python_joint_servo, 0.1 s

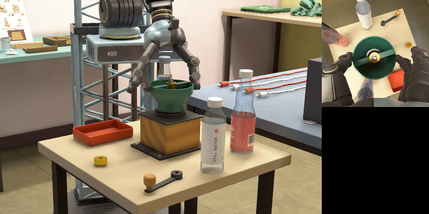R joints -8 19 -9 127 19 6 72, 695 -1 995, 49 -1 -87, -1 -100 1, 115, tips 0 -72 177, 30 103 172, 0 65 178, -30 103 173. Torso joints 494. Camera 2004 -420 1318, -92 28 -27, 28 96 1
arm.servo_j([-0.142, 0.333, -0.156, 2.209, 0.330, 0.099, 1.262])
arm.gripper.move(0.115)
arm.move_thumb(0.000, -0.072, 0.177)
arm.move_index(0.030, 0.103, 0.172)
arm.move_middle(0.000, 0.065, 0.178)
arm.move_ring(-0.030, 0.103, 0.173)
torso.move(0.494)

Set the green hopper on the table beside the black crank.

arm.servo_j([-0.213, 0.292, -0.232, 2.192, 0.307, 0.160, 1.289])
arm.gripper.move(0.100)
arm.move_thumb(0.000, -0.053, 0.178)
arm.move_index(0.030, 0.100, 0.174)
arm.move_middle(0.000, 0.032, 0.176)
arm.move_ring(-0.030, 0.098, 0.175)
